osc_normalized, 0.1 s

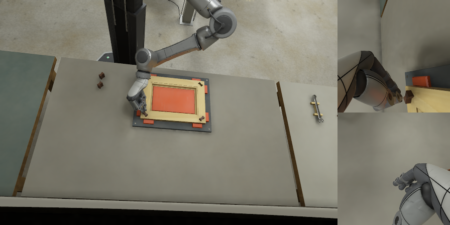R 609 -8 557, 44 88 17, 89 -45 2, 104, tips 9 -10 133, 25 112 135, 7 113 135, -11 113 131. L 433 479 71, 24 64 -73, -94 35 0, 0, tips 17 -43 135, 19 -55 136, 7 -47 75, -11 -45 67. Base. Camera 772 671 955, -40 -9 -91, -49 86 14

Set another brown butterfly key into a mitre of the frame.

[-0.004, -0.004, 0.002, 0.000, 0.000, 0.000, -1.00, 0.000, 0.000, 0.000, 0.000, 0.000, 0.000, 0.000, 0.000, 0.000, 0.000, 0.000, 0.000, -0.011, -0.097, 0.010, -0.009, 0.002, -0.119, 0.98, -0.007, 0.045, 0.001, -0.009, -0.055, 0.006, 0.000, 0.000, 0.013, 0.000, 0.001, 0.010, 0.000, 0.000, 0.000]
